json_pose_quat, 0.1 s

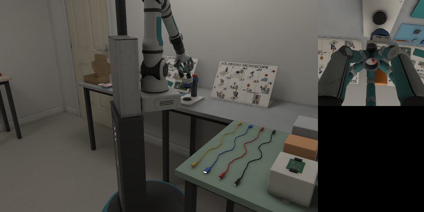R 386 334 1017, 43 29 -86, 17 91 39, 28, tips 0 -20 146, 19 -6 145, 13 19 146, -14 19 146, -21 -6 145. Base. Camera -276 -1143 1336, 28 90 -34, 95 -30 -2
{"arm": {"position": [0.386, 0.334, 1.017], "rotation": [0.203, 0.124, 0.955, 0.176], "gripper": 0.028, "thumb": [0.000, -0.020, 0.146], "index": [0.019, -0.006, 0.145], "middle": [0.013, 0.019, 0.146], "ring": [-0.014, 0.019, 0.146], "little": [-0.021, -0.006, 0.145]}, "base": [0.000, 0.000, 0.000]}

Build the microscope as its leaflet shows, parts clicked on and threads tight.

{"arm": {"position": [0.389, 0.336, 1.012], "gripper": 0.013, "thumb": [-0.001, 0.003, 0.131], "index": [-0.009, 0.003, 0.124], "middle": [-0.008, -0.007, 0.124], "ring": [0.007, -0.007, 0.123], "little": [0.011, 0.002, 0.123]}}
